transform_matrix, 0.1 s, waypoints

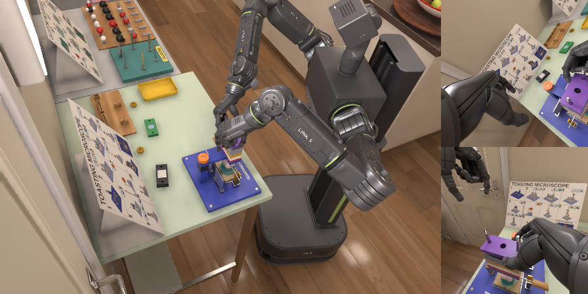R 453 156 207, -21 62 -75, 95 32 0, 23, tips 13 15 104, 13 64 105, 6 38 55, -9 35 48, -18 35 44. L 471 280 291, 0 0 -100, -100 4 0, 33, tips 13 -8 105, 12 -70 105, 5 -37 62, -9 -34 56, -18 -33 50. Base. Camera 604 922 1046, -11 -64 -76, -99 9 6
right matrix: -0.243 0.948 -0.207 0.453 0.713 0.319 0.624 0.156 0.657 0.004 -0.754 0.207; gripper: 0.023; thumb: 0.013 0.015 0.104; index: 0.013 0.064 0.105; middle: 0.006 0.038 0.055; ring: -0.009 0.035 0.048; little: -0.018 0.035 0.044
left matrix: -0.041 -0.999 -0.002 0.471 -0.999 0.041 -0.002 0.280 0.003 0.002 -1.000 0.291; gripper: 0.033; thumb: 0.013 -0.008 0.105; index: 0.012 -0.070 0.105; middle: 0.005 -0.037 0.062; ring: -0.009 -0.034 0.056; little: -0.018 -0.033 0.050
base: 0.000 0.000 0.000

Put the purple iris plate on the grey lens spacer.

right matrix: -0.251 0.947 -0.198 0.454 0.716 0.320 0.621 0.156 0.651 0.014 -0.759 0.200; gripper: 0.007; thumb: 0.014 0.021 0.103; index: 0.013 0.058 0.104; ring: -0.008 0.036 0.048; little: -0.018 0.035 0.043
left matrix: -0.041 -0.999 -0.002 0.471 -0.999 0.041 -0.001 0.281 0.001 0.002 -1.000 0.291; thumb: 0.013 -0.008 0.104; little: -0.017 -0.032 0.049
base: 0.000 0.000 -0.001
